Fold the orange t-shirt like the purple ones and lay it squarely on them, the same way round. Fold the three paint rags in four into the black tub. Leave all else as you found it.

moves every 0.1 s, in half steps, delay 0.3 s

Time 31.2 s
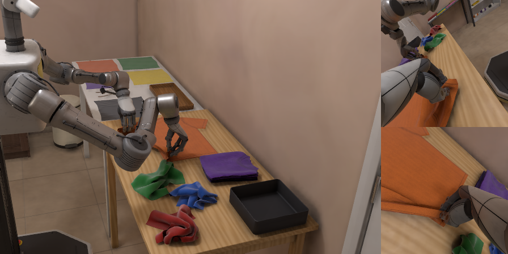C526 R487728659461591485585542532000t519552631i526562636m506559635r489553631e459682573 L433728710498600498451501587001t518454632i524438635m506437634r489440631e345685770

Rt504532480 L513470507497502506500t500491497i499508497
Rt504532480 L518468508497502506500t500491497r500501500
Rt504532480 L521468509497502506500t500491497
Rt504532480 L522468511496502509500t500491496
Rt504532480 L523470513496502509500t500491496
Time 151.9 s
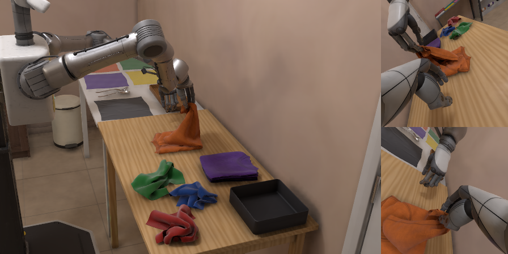C526 R505693701523597497512500599002t518544632i524562635m506563635r488558632e470593609 L479712738500600500450500587040t514477634i525421636m506421636r489421631e387648789

Rt500510496
Rt500510496
Rt500510496
Rt500510496
Rt500510496
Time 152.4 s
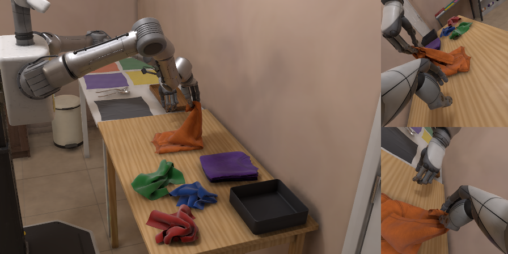C526 R510692703525597496514500599002t518544632i524562635m506563635r488558632e469593610 L479712738500600500450500587040t514477634i525421636m506421636r489421631e387648789

R502498499t500510497
R505500502501502502500t500510497
R509502504501504502500t500511496
R515502506500504504500t500511496i499492497
R519502510500506504500t500510496
R521502514502506504500t500510496
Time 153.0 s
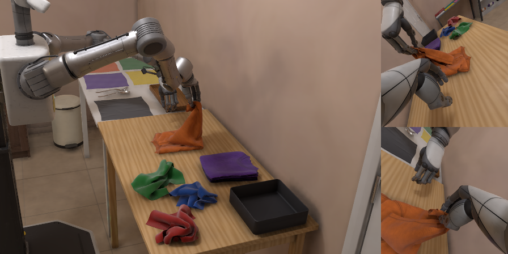C526 R511692703525597497515500599002t518544632i524562635m506563635r488558632e469593611 L479712739500600500450500587040t514477634i525421636m506421636r489421631e387648789

R523504513502506504500t500510496
R526502511503506505500t500510496
R527502512501508506500t500510496
R529502516502508504500t500510496e487512560
R526500518502506504500t500510496e510538522
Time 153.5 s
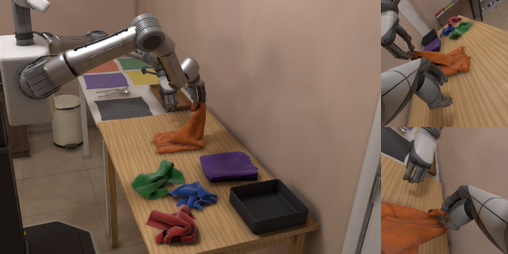C526 R517693707520598496520500598002t518544632i524562635m506563635r488558632e467592620 L479712739500600500450500587040t514477634i525421636m506421636r489421631e387648789

R525506509501506506500t500510496e519550506
R527508504501508506500t500510496e517550507
R524506507503508505500t500510496e515548510
R519502510502506504500t500511496e510542510
R515500508502504504500t500510496
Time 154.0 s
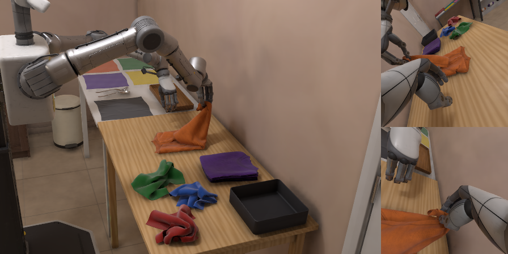C526 R524695711514599496526500596002t518544632i524562635m506563635r488558632e466595631 L479712739500600500450500587040t514477634i525421636m506421636r489421631e387648789

R514502504t500510496
R511500503503502501500t500510496
R505498502503502501500t500510496
Rt500510496
Rt500510496
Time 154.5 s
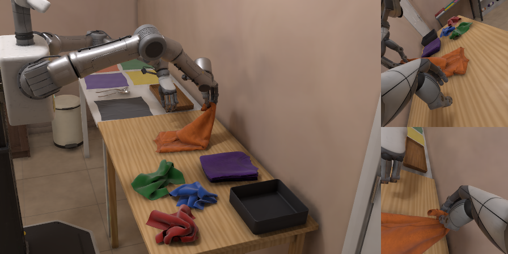C526 R530696714511599496530500595002t518544632i524562635m506563635r488558632e468603632 L479712739500600500450500587040t514477634i525421636m506421636r489421631e387648789

R498498496t500510496
Rt500510496
Rt500510496
Rt500510496
Rt500511496
Rt500511496
Rt500510496
Rt500510496
Rt500511496
R498498496t500511496 L499498494t500501500i500499500m500499500r500499500
Rt500510496 L498498483t500503500i500498500m500498500r500498500
Rt500510496 L496498472t500501500i500499500m500499500r500499500
Rt500511496 L493500463500502500500t499504500i500496500m500497500r500496500e511502492
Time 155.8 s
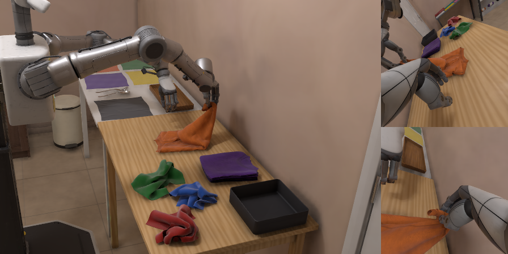C526 R530696714510599497531499595002t518544632i524562635m506563635r488558632e468604633 L479712739500600500450500587040t514477634i525421636m506421636r489421631e387648789

Rt500511496 L493502454t500501500i500499500m500499500r500499500e515502490
Rt500510496 L495502448t499504500i500496500m500496500r500496500e520502487
Rt500510496 L496502443500502500500t500501500i500499500m500499500r500499500
Rt500511496 L496504438t499504500i500496500m500496500r500496500
Rt500511496 L495504437500504500500t500501500i500499500m500499500r500499500
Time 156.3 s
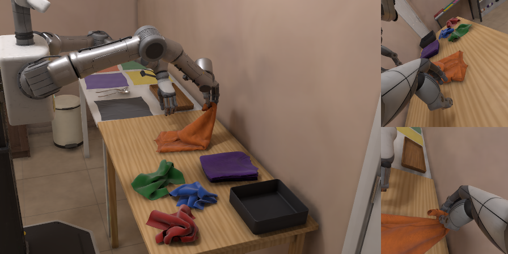C526 R530696714510599497531499595002t518544632i524562635m506563635r488558632e468604633 L478713730500600500451500587046t513480634i525418636m506418636r489417631e388648788

Rt500510496 L496506438t499504500i500496500m500496500r500496500
Rt500510496 L498506437499504498500t500501500i500499500m500499500r500499500
R498498496t500511496 L499506439499504498500t499504500i500496500m500496500r500496500
Rt500511496 L500508441500504500500t500501500i500499500m500499500r500499500
Rt500510496 L502508444500504500500t499504500i500496500m500496500r500496500
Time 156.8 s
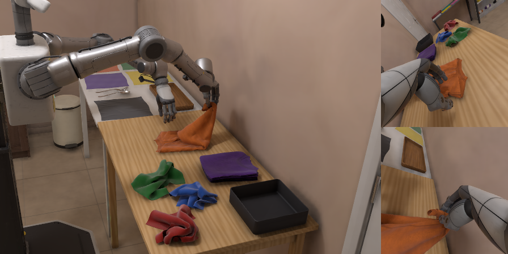C526 R530696714510599497531499595002t518544632i524562635m506563635r488558632e468604633 L478715714500600500454500589055t513485634i525413636m506413636r489413631e394650783

Rt500510496 L504510452500504500500t499507500i500494500m500494500r500494500
Rt500511496 L506512456500504500500t498510500i500491500m500491500r500491500
Rt500511496 L510514456499506498500t498510500i500490500m500490500r500490500
Rt500510496 L514518458499508498500e529510466
Rt500510496 L516522462500506500500t500503499
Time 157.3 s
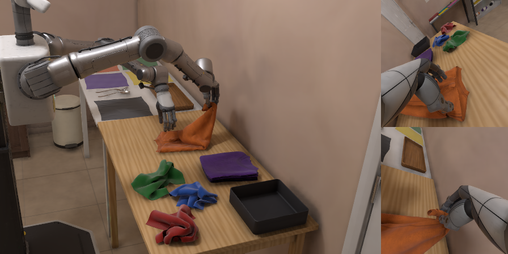C526 R530696714510599497531499595002t518544632i524562635m506563635r488558632e468604633 L479718699499600500457500590068t512491634i525407636m507407636r489406631e401654777

Rt500511496 L513524470500506500500
Rt500511496 L509524479
Rt500510496 L505522488
Rt500510496 L502522495501500497500
Rt500510496 L498522496
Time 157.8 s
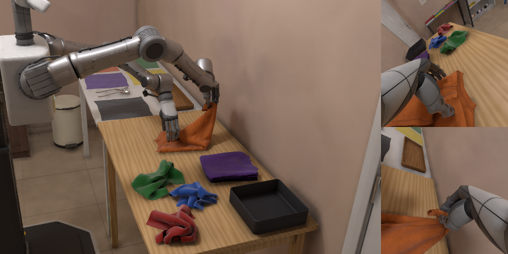C526 R530696714510599497531499595002t518544632i524562635m506563635r488558632e468604633 L483724690499600500463500593084t510499634i525399636m507399636r488398631e408657768

Rt500511496 L498522496
Rt500511496 L500520496500500500500
Rt500510496 L499518498
Rt500510496 L499514498
Rt500510496 L499510498
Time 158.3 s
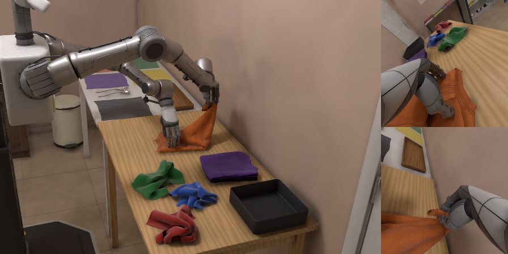C526 R530696714510599497531499595002t518544632i524562635m506563635r488558632e468604633 L484730688500600500463500593084t510499634i525399636m507399636r488398631e409661765

Rt500511496
Rt500511496
Rt500510496
Rt500510496
Rt500510496 L497500499
R497498499t500511496e503514505 L496500500i500500499m500500499
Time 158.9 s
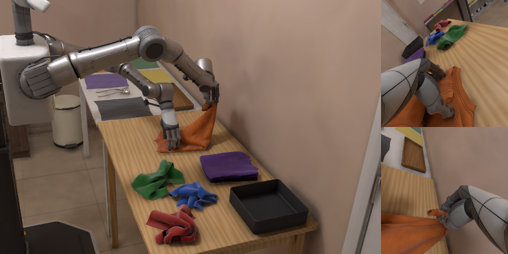C526 R530696714510599497531499595002t518544632i524562635m506563635r488558632e468604633 L484733688500600500463500593084t510499634i525399636m507399636r488398631e409663764

Rt500511496e505518502 L493502499
R497498499t500510496 L491502500
R496500500t500510496 L488500500
R495500503t500510496e503516505 L485500501m500500501
R495502503t500511496e505520504 L480500502i500501501
R496502502t500511496e505522502 L479500503t500499501
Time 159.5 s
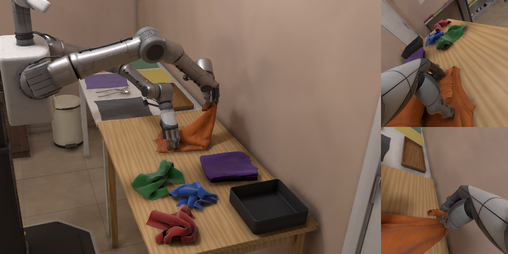C526 R530696714510599497531499595002t518544632i524562635m506563635r488558632e468605632 L483733688500600500463500593084t510499633i525398635m506399634r488398631e408664765

R496502502t500510496e506522506 L477502503
R495502503t500510496e505520509 L474502503
R495504503t500511496e502518508 L472502504
R495504503t500511496e505522504 L472502504t500496500i500503500m500502500r500503500
R495504503t500510496e505522504 L471502502t500489500i500507500m500504500r500505500
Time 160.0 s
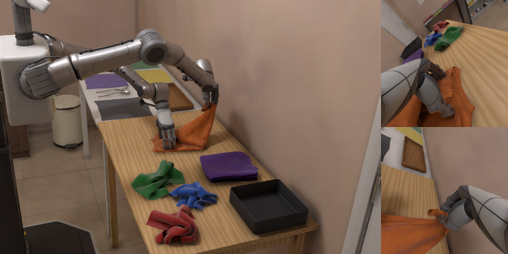C526 R530697715510599497531500595002t518544632i524562635m506563635r488558632e469607632 L478733689501600500463500593084t510499634i525399636m506398635r488398631e406664768

R497504504t500510496e504522507 L473502501t500482500i500511501m500506500r500505500
R497506504499502503500t500511496e502526508 L474502503t500487500m500506500r500505500
R495508503t500511496 L471502502t500494499i500506500m500506500r500507500
R495510503501502502500t500510496 L471502502t499499499i500505499m500506500r500509500
R495512503502502504500t500510496 L471502502t499500499i500505499m500506500r500509500
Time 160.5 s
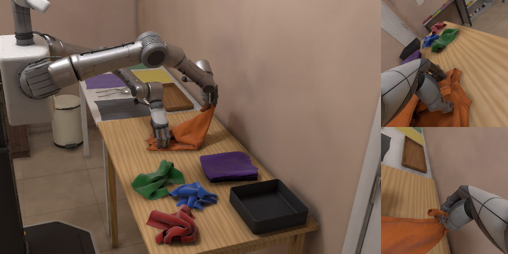C526 R529699717510599497531500595002t518544632i524562635m506563635r488558632e470609632 L472733690501600500463500593065t513486635i525406636m506403635r489403631e402664772

R495514503502504504500t500511496e506534503 L472502499t499500500i500504500m500505500r500507500
R496516505502504504500t500511496 L473502501i500503500m500504500r500505500
R496516502502502504500t500510496 L471502502m500503500r500504500
R493518504503502505500t500510496 L471502502i500502500m501503500r500503500
R494518506505502504500t500510496e504540500 L470502503
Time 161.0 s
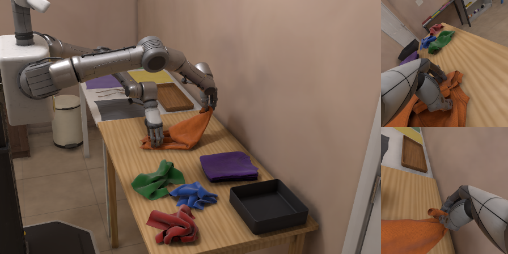C526 R528703718507600497534500594002t518544632i524562635m506563635r488558632e470614632 L465733690500600500463500593054t513483634i524413635m506412635r489416631e398665775

R496520505505502504500t500510496e505544502 L470502503r500502500
R496524500505504504500t500510496e505542502 L471502502i501501500m500501500
R495526503505504504500t500510496e503544501 L471502502m500501500
R494526501505502504500t500510496 L471502502r500501500
R495524503506502503500t500510496 L473502501i500501500m500501500
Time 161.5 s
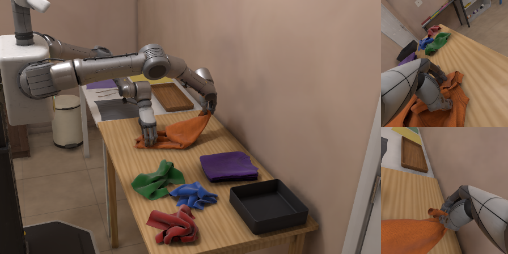C526 R527709720502600500536499593002t518544632i524562635m506563635r488558632e471621632 L458733691501600500463500593052t513483634i524415635m507415635r489420631e393666779

R496524500506502503500t500510496 L475502500
R496524500506502503500t500510496 L476502502m500501500r500501500
R494524501506502503500t500510496 L476502502
R494526501506502503500t500510497 L478502501
R493528499506502503500t500510497 L478502501m500501500
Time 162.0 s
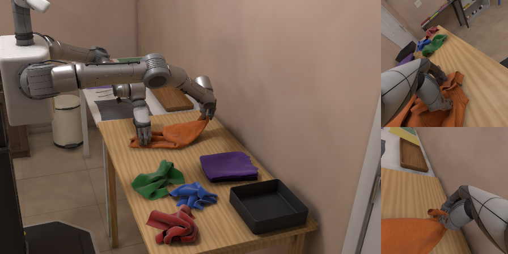C526 R526716721498600505538496592002t518544632i524562635m506563635r488558632e472629631 L452733692501600500463500593051t513483634i525416635m507415635r489421631e389667781

R493528499507502505500t500510496 L478502501
R496524500507500505500t500510496 L479502500
R495522498506500503500t500510496 L481502499i500501500e496496505
R495518498505502502500t500510496 L484502500
R495514498505502502500t500510496 L488502500t500499500
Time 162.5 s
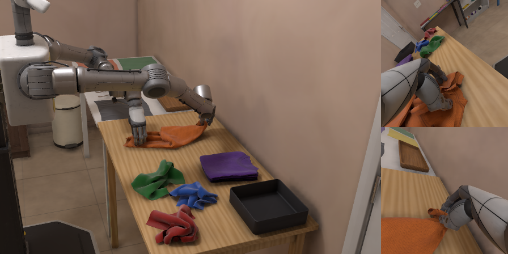C526 R525724722493599511540493591002t518544632i524562635m506563635r488558632e473638629 L447733692501600500463500593050t513483634i525416635m507416635r489422631e386668784

R496510497t500510496 L490502499
Rt500510496 Lm500501500
R497498499t500510496 Lr500501500
Rt500510496
Rt500510496
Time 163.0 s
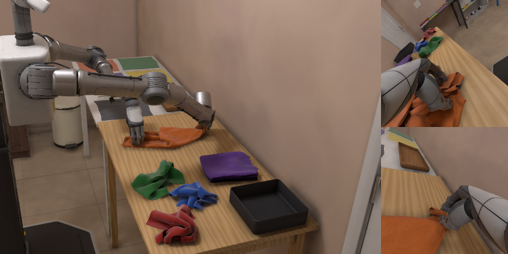C526 R524729722491599515541490591002t518544632i524562635m506563635r488558632e473645627 L444733692500600500463500593049t513482634i525417635m507416635r489422631e384667785

Rt500510496
Rt500510496
Rt500510497 Lt500501500i500499500m500500501r500498500
R497502499499500498500t500510497 Lt499507500i500493501m500493501r500490501
R497504499495500496500t500510496 Lt500502500i500497500m500498500r500492500
R497506499493500495500t500510496 Lt499505500i500494500m500495500r500490500
R497504499493500495500t500510496 Lt500501500i501498500m500499500r500496499
R497504499493500495500t500510496 L497500499t499504500i501494500m500495500r500495500
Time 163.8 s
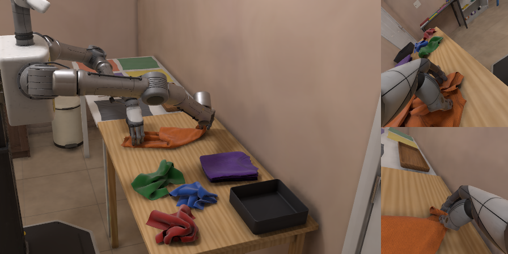C526 R524729722492599514541490591002t518544632i524562635m506563635r488558632e473645628 L444733692500600500463500593055t513485634i524414636m507414635r489416632e384667785

R499502498494502497500t500510496 Lt500502500i501497500m500497500r500499500
R498500496494502497500t500510496 Lt499505500i500493500m500493500r500496500
R497498499494500497500t500509497 Lt500502500i500496500m500496500r500498500
R497498499494500497500t500503499i500496499m500498499r500503500 Lt499504500i500493500m500493501r500495500
R496498497495500498500t498494501i500503500m500503500r500508500 Lt499506499i500491499m500491500r500493500
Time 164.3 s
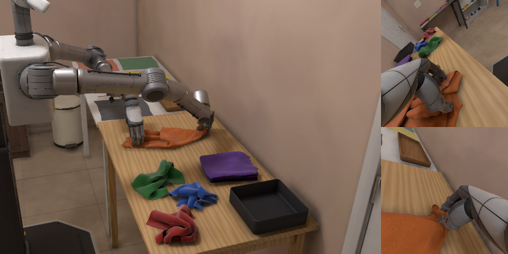C526 R524731722496600508541495591002t518544632i524562635m506563635r488558632e472643631 L444733692500600500463500593063t512489634i525410635m507410635r489409631e384667785

R496496497495500498500t498488502i501507500m500506500r500509499 L498498496t499509500i500487499m500487500r500491500
R497496499496500497500t498491502i500505500m500504500r500506500 Lt499509500i500487499m500486499r500492500
R497498499496500497500t498490502i500506501m500505501r500506500 Li500493499m500490499r500495500
R496498497496500497500t499496501i500503501 Li500502501
Rt499495500i500505500m500505500r500506500 Li500505501
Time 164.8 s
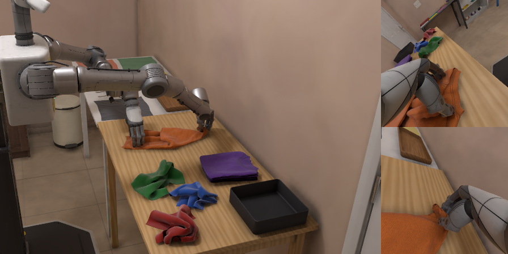C526 R524731722498600502541499591015t516536634i525567635m506567635r488566631e471640635 L444733692500600500463500593087t511498634i525395635m507396635r489399632e384667785

Rt499495500i500506500m500506500r500506500 Lt500496500i500505501m500501501r500502500
Lt500489501i500507501m500505501r500503500
Rt500497500 Lt500483501i500510501m500508501r500503500
Lt500488501r500503500
Lt499496499m500505500r500504500
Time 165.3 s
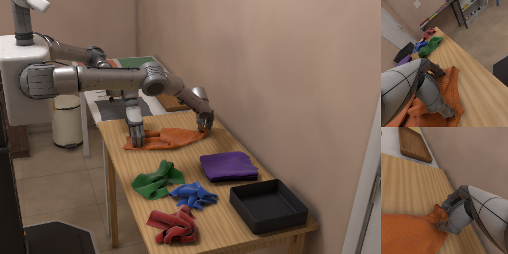C526 R524731722500600500541500591032t515527635i525575635m506575635r488575631e470639636 L444733692500600500463500593091t510500634i525395635m507390635r489396632e384667785

Lt499501499m500504500r500505500
Lt499502499m500504500r500505500
Li500502499m500504500r500505500
Lr500504500
Li500502500m500503500r500504500
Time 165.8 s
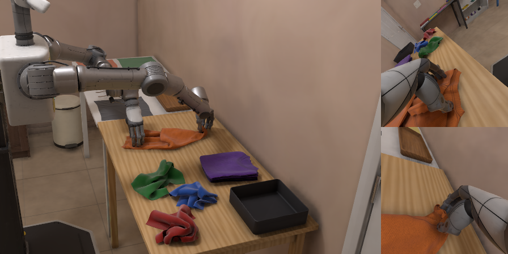C526 R524731722500600500541500591035t514525635i525576636m506576636r488576631e470639636 L444733692500600500463500593070t512488634i525404636m507398635r489403631e384667785

Li500502500m500503500r500503500
hold
Lr500502500
Rm500501500r500501500 L497498499
R498490496 L498490501
R495480496i500501500 L499480503
